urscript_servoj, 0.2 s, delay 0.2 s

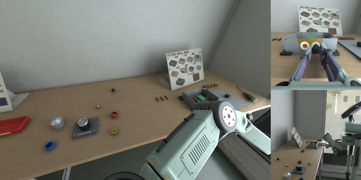R joints 63 104 133 70 129 111 -128, 489 -619 32, 100 -1 -7, -1 -100 0, 24. Torso joints 598. Base. Head -16 37. Camera 240 -23 492, 77 -21 -61, -27 -96 0
servoj([1.0956, 1.8104, 2.3152, 1.2281, 2.2453, 1.9328, -2.2253])
rq_move(205)
set_torso([0.598])
set_base([0.000, 0.000, 0.0000])
set_head([-0.2724, 0.6524])

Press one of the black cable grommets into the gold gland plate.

servoj([1.0795, 1.8106, 2.3202, 1.2155, 2.2509, 1.9154, -2.2156])
rq_move(255)
set_head([-0.2709, 0.6524])
